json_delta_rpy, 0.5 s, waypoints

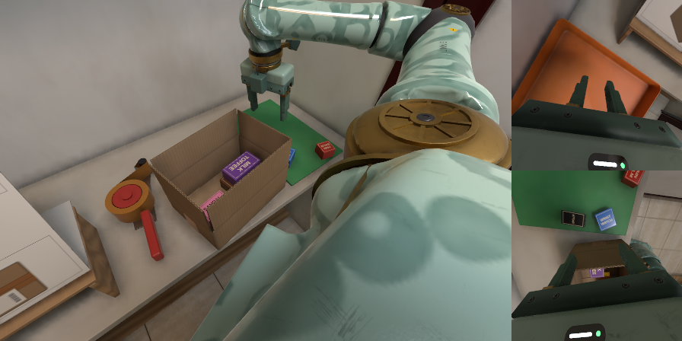R 340 -489 207, -5 -8 -100, -100 2 5, 77. L 389 459 184, 43 -1 -90, 0 -100 1, 32. Base. Head -57 50. Camera 107 -65 548, 34 -54 -77, -84 -54 0

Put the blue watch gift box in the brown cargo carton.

{"right": {"position": {"x": -52.5, "y": -18.8, "z": -108.4}, "rotation": {"roll": 14.3, "pitch": -2.0, "yaw": 8.3}, "grip": 0.74}, "left": {"position": {"x": 0.2, "y": 0.2, "z": -0.2}}, "base": {"forward": 0.0, "left": -0.1, "turn_left": 0.0}, "head": {"pan": 0.1, "tilt": 0.0}}
